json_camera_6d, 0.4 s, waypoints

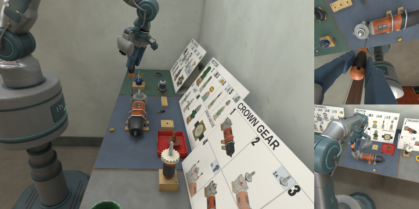R -120 -176 866, -35 72 60, -49 41 -77, 31. Base. Camera 513, 4 -88 -48
{"arm": {"position": [-0.120, -0.176, 0.866], "rotation": [0.801, 0.563, -0.205, -0.487, 0.412, -0.771], "gripper": 0.031}, "base": [0.000, 0.000, 0.000]}

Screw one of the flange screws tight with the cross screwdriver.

{"arm": {"position": [-0.120, -0.170, 0.870], "rotation": [0.864, 0.336, -0.375, -0.492, 0.404, -0.771], "gripper": 0.022}, "base": [0.000, 0.000, 0.000]}
